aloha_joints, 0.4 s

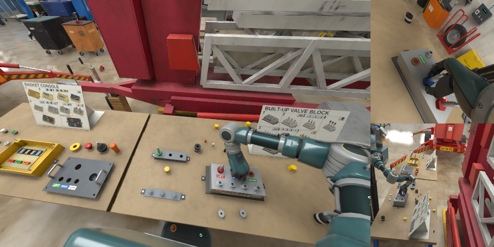R joints 75 40 -104 99 91 -103 -153, 391 -188 89, -3 -2 -100, -81 -59 3, 27, tips 15 25 125, 24 67 126, 6 68 125, -10 40 66, -21 39 60. Torso joints 830. Base. Camera 130 12 698, 64 13 -76, 19 -98 0
[1.307, 0.692, -1.822, 1.731, 1.593, -1.805, -2.672, 0.28, 0.015, 0.025, 0.125, 0.024, 0.067, 0.126, 0.006, 0.068, 0.125, -0.010, 0.040, 0.066, -0.021, 0.039, 0.060, 0.830, 0.000, 0.000, 0.000]

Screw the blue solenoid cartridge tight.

[1.308, 0.691, -1.823, 1.735, 1.586, -1.806, -2.670, 0.08, 0.018, 0.050, 0.117, 0.022, 0.053, 0.121, 0.006, 0.056, 0.121, -0.010, 0.040, 0.063, -0.020, 0.039, 0.057, 0.830, 0.000, 0.000, 0.000]
